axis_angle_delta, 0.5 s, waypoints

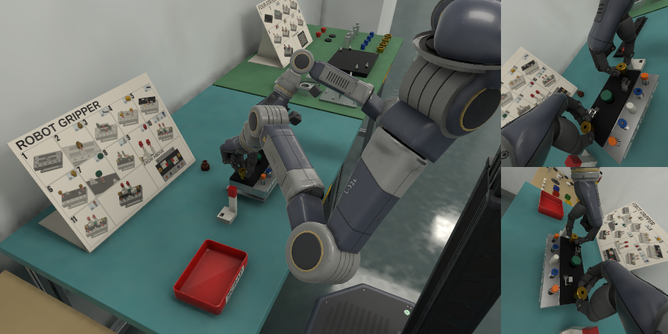R 474 -83 101, -1 0 -100, 53 85 -1, 16, tips 14 32 124, 24 64 125, 6 61 124, -10 40 60, -21 40 55. L 472 78 101, 0 1 -100, -88 47 1, 17, tips 16 -30 124, 24 -61 125, 6 -62 124, -10 -40 60, -21 -40 54. Base. Camera 125 748 701, 35 -71 -62, -90 -44 1

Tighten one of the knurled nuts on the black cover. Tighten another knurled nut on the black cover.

right position: 0.0 0.3 0.0; rotation: 0.00 0.00 -1.00 58.9; gripper: 0.1; thumb: 0.4 1.7 -0.6; index: -0.2 -0.9 -0.3; middle: 0.0 -0.7 -0.3; ring: 0.0 0.0 -0.3; little: -0.1 0.1 -0.4
left position: 0.2 0.2 -0.1; rotation: -0.01 0.01 -1.00 59.0; gripper: 0.2; thumb: 0.0 -1.8 -0.6; index: -0.1 0.8 -0.2; middle: 0.0 0.7 -0.2; ring: 0.0 -0.1 -0.2; little: 0.0 -0.1 -0.3
base: 0.0 0.0 0.0
